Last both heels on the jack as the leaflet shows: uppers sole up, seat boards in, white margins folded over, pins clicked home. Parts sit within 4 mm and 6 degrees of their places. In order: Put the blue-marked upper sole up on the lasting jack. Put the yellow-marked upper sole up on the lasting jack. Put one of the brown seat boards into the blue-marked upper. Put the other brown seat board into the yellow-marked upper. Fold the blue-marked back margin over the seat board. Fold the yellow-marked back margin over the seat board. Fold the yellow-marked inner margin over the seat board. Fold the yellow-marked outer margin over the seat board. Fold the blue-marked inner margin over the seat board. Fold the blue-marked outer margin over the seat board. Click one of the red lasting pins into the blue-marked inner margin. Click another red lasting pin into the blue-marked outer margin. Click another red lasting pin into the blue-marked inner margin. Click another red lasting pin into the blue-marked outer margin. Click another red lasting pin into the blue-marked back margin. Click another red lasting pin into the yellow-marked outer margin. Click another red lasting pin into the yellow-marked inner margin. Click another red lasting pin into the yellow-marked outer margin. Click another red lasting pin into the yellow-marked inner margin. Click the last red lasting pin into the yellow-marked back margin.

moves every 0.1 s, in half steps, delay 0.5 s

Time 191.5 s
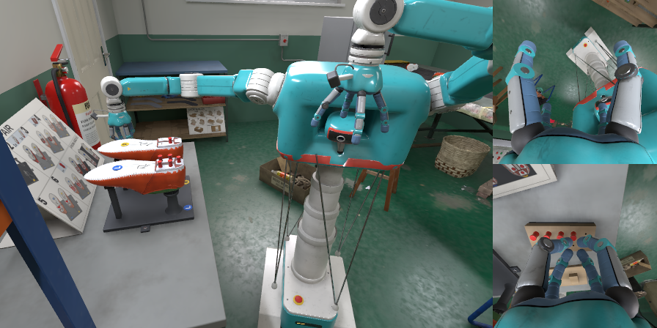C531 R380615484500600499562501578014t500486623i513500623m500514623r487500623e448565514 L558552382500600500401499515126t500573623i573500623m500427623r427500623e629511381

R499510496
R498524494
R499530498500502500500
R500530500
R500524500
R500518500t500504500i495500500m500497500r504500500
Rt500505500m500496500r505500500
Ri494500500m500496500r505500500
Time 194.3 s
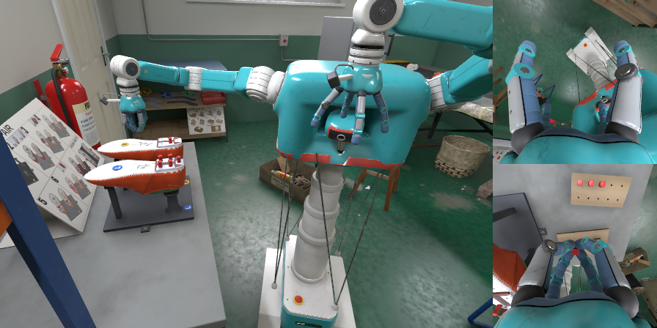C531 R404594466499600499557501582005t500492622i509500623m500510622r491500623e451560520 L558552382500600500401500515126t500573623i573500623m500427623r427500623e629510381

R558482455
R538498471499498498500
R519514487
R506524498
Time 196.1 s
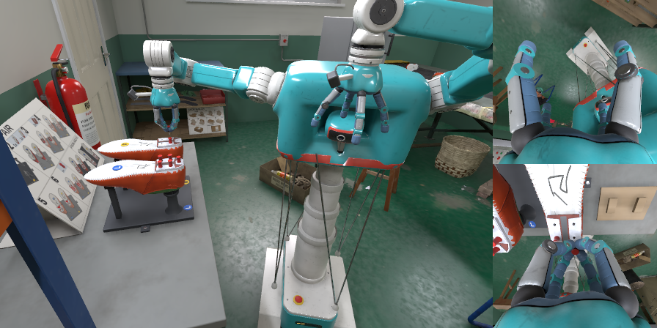C531 R442580439500600500550500587005t500492622i509500623m500510622r491500623e444552508 L558552382500600500401499515126t500573623i573500623m500427623r427500623e629510381

R501508502
R500510500
R500510500
R500512500
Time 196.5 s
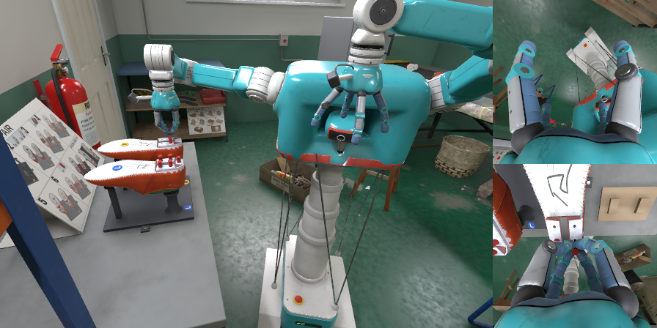C531 R442582439500600500550500587005t500492622i509500623m500510622r491500623e444552509 L558552382500600500401500515126t500573623i573500623m500427623r427500623e629510381

R500512500
R501516502i478501486r522501486
R501516502
hold
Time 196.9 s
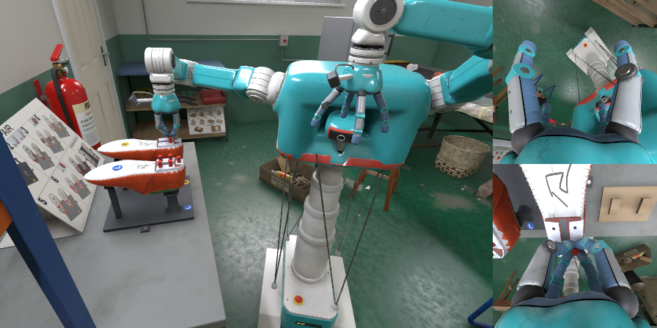C531 R443584439500600500550500587005t500492622i509500623m500510622r491500623e444553509 L558552382500600500401499515126t500573623i573500623m500427623r427500623e629510381

hold
hold
R500502500t500507496i487501493m500488494r513501493
R500496500t500501500i499500500m500499500r501500500
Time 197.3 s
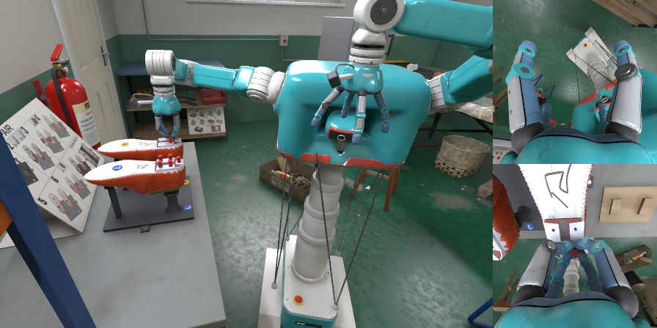C531 R443586439500600500550500587005t500492622i509500623m500510622r491500623e444553510 L558552382499600500401499515126t500573623i573500623m500427623r427500623e629510381

R500496500t500499500i501500500m500501500r499500500
Rt500498499i502500499m500502499r498500499
R501498502t500498499m500501499r499500499
R501492502
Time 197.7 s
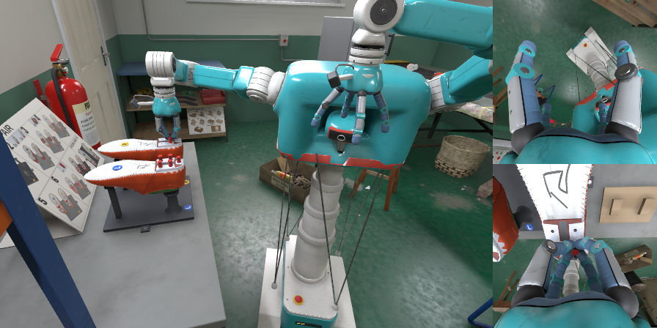C531 R443587439500600500550500587005t500492622i509500623m500510622r491500623e445553510 L558552382499600500401499515126t500573623i573500623m500427623r427500623e629510381

R499472502
R495454505m500499500
R476460517
R455480531500502500500t500499501i502500501m500500501r499500501
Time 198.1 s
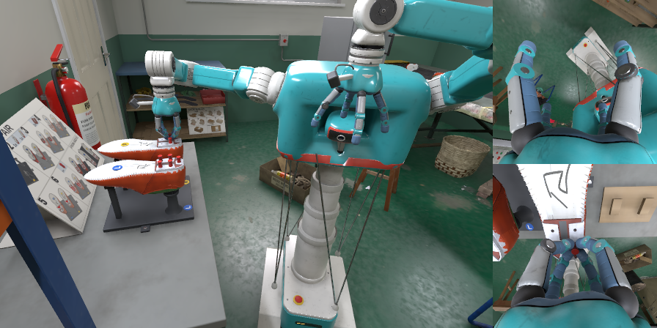C531 R443586439500600500550500587010t500489622i511500623m500512622r489500623e444553509 L558552382500600500401500515126t500573623i573500623m500427623r427500623e629510381

R430504548500506500500m500501501r499500500
R413524561500506500500t500498501r499500500e521518538
R404540566500506500500r499500500
R402548566500506500500m500501500
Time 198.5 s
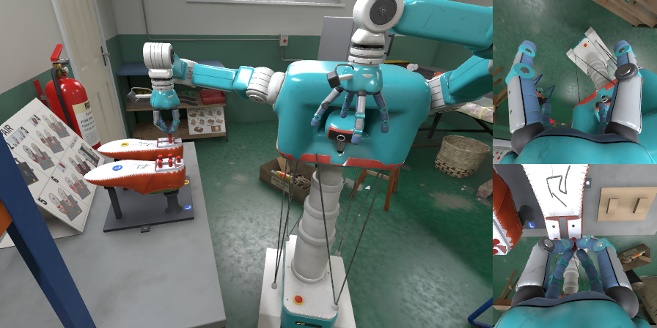C531 R442581439500600500550500587011t500488622i512500622m500512622r488500623e444552509 L558552382500600500401500515126t500573623i573500623m500427623r427500623e629510381

R404552566500508500500
R403556564501508502500
R405558563501508502500
R409560560498506501500
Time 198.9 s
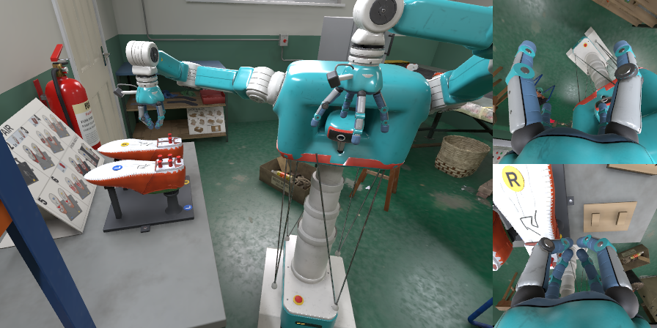C531 R425582450500600500553500585012t500487623i513500623m500513623r487500623e447556514 L558552382500600500401499515126t500573623i573500623m500427623r427500623e629510381

R414560557498506501500
R421558553
R440548539501502502500
R459540526501502502500
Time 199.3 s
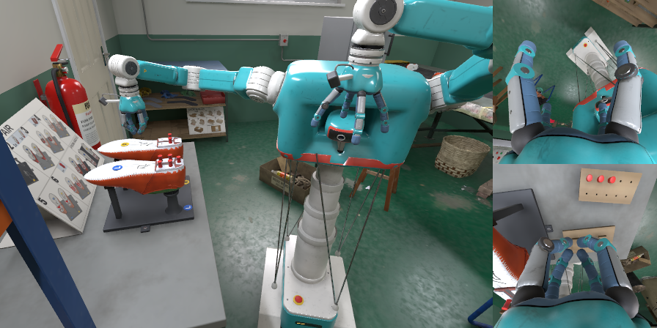C531 R404595463500600499558500582014t500486623i513500623m500513623r487500623e450559518 L558552382500600500401499515126t500573623i573500623m500427623r427500623e629510381

R478532512
R493526504
R501516502
hold
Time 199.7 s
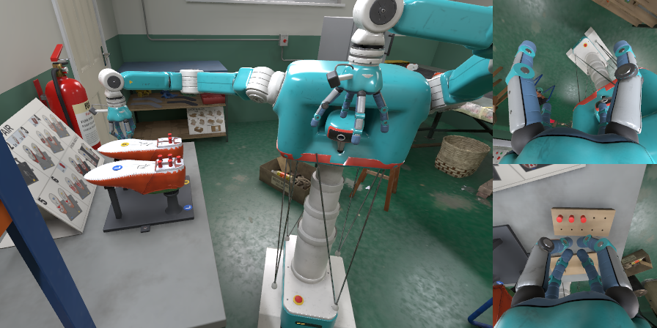C531 R387606474500600499561501579014t500486623i513500623m500514623r487500623e448562515 L558552382500600500401499515126t500573623i573500623m500427623r427500623e629510381

hold
hold
hold
hold
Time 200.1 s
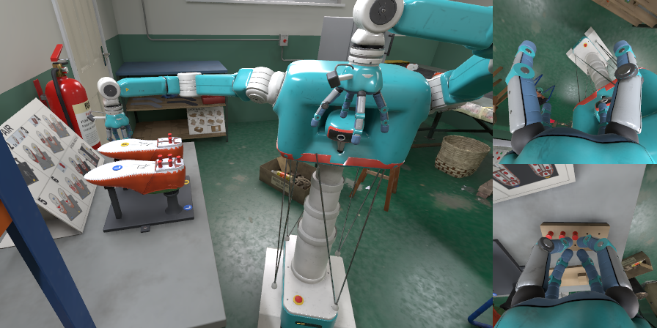C531 R381614478499600499562501579014t500486623i513500623m500514623r487500623e447564512 L558552382500600500401499515126t500573623i573500623m500427623r427500623e629510381

hold
R500510500499502498500
R498522499
R498530499
R500530500
R502524501
R501516502t500504500i496500500m500497500r504500500
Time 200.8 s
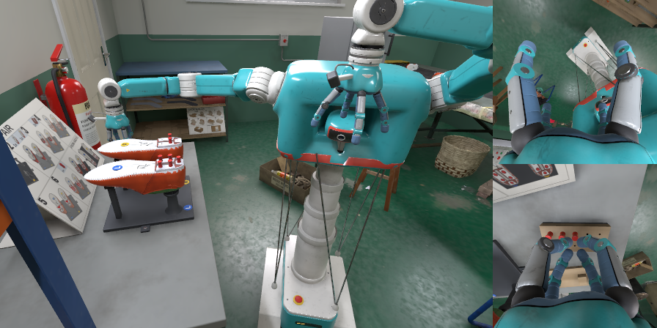C531 R381615478499600499562501579014t500486623i513500623m500514623r487500623e447564513 L558552382500600500401500515126t500573623i573500623m500427623r427500623e629510381

R500508500t500505500i495500500m500496500r505500500
Rt500505500i495500500m500496500r505500500
Rt500505500i498500500r501500500
Rt500505497i491500495m500492496r508500496
